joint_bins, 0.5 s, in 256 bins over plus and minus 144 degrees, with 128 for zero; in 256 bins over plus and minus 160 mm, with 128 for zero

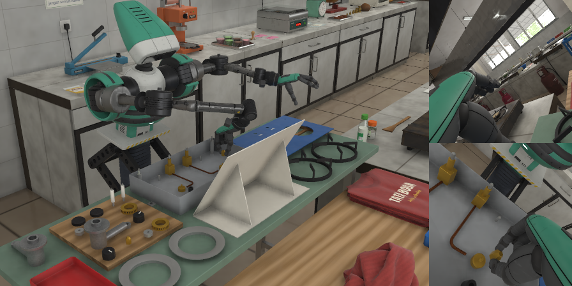R joints 109 0 -106 52 135 -106 -127, 482 31 84, -1 -1 -100, -100 0 1, 3, tips 16 35 124, 16 61 125, 6 45 62, -10 43 56, -22 42 51. L joints 120 101 -106 122 12 -49 78, 559 499 219, 64 30 -71, -64 -31 -71, 96, tips 15 12 123, 21 -106 124, 4 -106 125, -13 -107 122, -28 -104 102. Torso joints 189. Base. Camera 1583 -1306 872, -60 70 -40, 76 65 0

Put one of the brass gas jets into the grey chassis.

128 127 128 127 128 128 128 0 128 128 128 128 128 128 128 128 128 128 128 128 128 128 128 128 128 128 127 128 128 128 255 128 128 128 128 128 128 128 128 128 128 128 128 128 128 128 128 127 127 128
